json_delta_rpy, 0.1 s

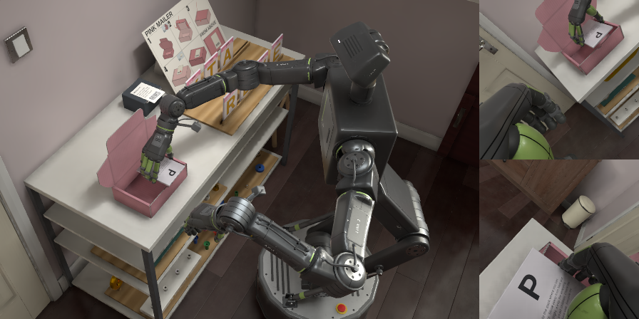R 622 12 879, 3 1 -100, 44 90 2, 95, tips 15 -13 122, 20 98 126, 4 96 125, -13 96 122, -27 94 108. L 441 378 1060, 0 0 -100, -76 65 0, 39, tips 15 -20 124, 21 -74 125, 4 -74 126, -12 -75 122, -27 -77 109. Base. Camera 393 1153 2221, -2 -67 -75, -100 -1 4

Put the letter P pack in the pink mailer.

{"right": {"position": {"x": 7.1, "y": -5.3, "z": -5.2}, "rotation": {"roll": -0.2, "pitch": -0.3, "yaw": -0.2}, "grip": 0.84}}
